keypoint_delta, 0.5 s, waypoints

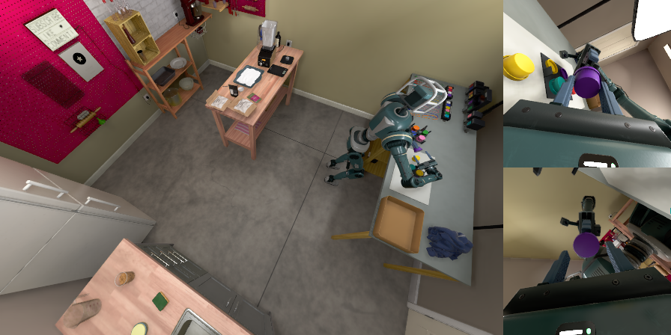R 1403 1330 702, -16 0 99, -63 77 -10, 68. L 1393 1326 766, 16 0 -99, -59 -80 -9, 45. Base. Camera 1476, -4 91 42, 100 4 0

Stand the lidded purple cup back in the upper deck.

R496499532497497500496496500 L500500500503505501496495500 B500500500
